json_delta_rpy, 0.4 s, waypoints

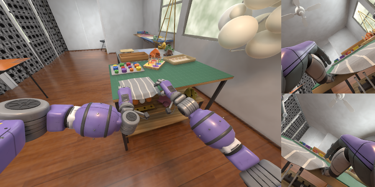R 712 -103 26, 73 36 -58, 52 26 81, 29, tips 15 23 124, 21 67 126, 4 67 125, -12 68 122. L 654 84 26, 78 20 -59, -57 -14 -81, 30, tips 15 -22 124, 21 -67 126, 4 -67 126, -12 -68 122. Base. Head 0 37. Camera 219 0 361, 80 0 -60, 0 -100 0

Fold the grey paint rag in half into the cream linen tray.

{"right": {"position": {"x": -3.5, "y": -1.1, "z": -4.2}, "rotation": {"roll": 0.0, "pitch": -0.1, "yaw": 0.0}, "grip": 0.16, "thumb": {"thumb_x": 0.1, "thumb_y": 6.3, "thumb_z": 0.0}, "index": {"index_x": 0.0, "index_y": -9.7, "index_z": 0.0}, "middle": {"middle_x": 0.0, "middle_y": -8.1, "middle_z": 0.0}, "ring": {"ring_x": 0.0, "ring_y": -8.1, "ring_z": 0.0}}, "left": {"position": {"x": -3.7, "y": -0.6, "z": -4.1}, "grip": 0.14, "thumb": {"thumb_x": 0.1, "thumb_y": -7.4, "thumb_z": 0.0}, "index": {"index_x": 0.0, "index_y": 9.9, "index_z": 0.1}, "middle": {"middle_x": 0.0, "middle_y": 9.8, "middle_z": 0.1}, "ring": {"ring_x": 0.0, "ring_y": 8.1, "ring_z": 0.0}}, "head": {"pan": 0.1, "tilt": 0.0}}
